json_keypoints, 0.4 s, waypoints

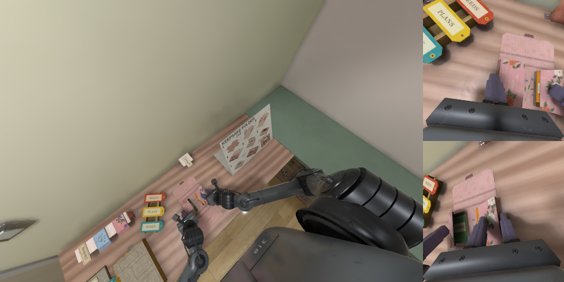R 297 -70 27, 53 29 -79, 1 -94 -34, 32. L 294 88 33, 57 1 -82, 2 -100 0, 0. Base. Camera 207 -40 923, 33 -29 -90, -65 -76 0
{"right": {"points": [233.5, -105.3, 122.4, 297.0, -46.1, 35.7, 297.7, -94.6, 18.4]}, "left": {"points": [225.9, 86.2, 131.1, 294.6, 77.6, 32.6, 294.3, 97.6, 32.6]}, "base": [0.0, 0.0, 0.000]}

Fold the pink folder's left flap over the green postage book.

{"right": {"points": [232.8, -103.9, 115.7, 295.6, -47.9, 26.7, 296.3, -94.4, 11.4]}, "left": {"points": [225.7, 85.8, 130.8, 294.3, 76.8, 32.3, 294.1, 97.2, 32.3]}, "base": [0.0, 0.1, 0.000]}
